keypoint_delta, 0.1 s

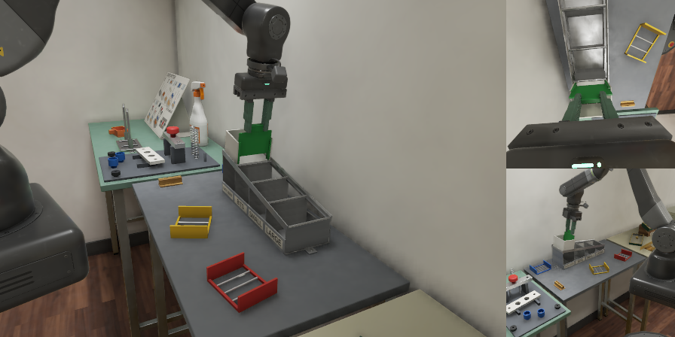R 11 185 814, -8 99 15, -90 0 -44, 34. Base. Camera 381, 1 34 94, 100 -1 0

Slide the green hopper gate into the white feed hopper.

R499514502471499485531500515 B500500500
